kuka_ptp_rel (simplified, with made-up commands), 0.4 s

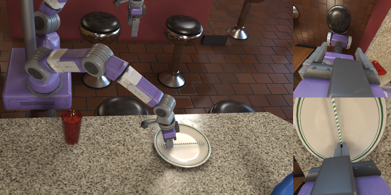R joints 29 42 -6 65 -5 49 -34, 541 -500 25, 26 0 -97, 0 -100 0, 5. L joints -33 28 2 76 -17 88 37, 429 -1 273, 0 0 -100, 0 -100 0, 94. Torso joints 241. Camera 126 -1437 1129, 22 73 -65, 98 -17 14

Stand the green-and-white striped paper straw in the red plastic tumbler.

R: PTP_REL {A1 -0.65, A2 -1.98, A3 -0.20, A4 -1.20, A5 0.51, A6 3.98, A7 1.57}
R: GRIP(7.2)
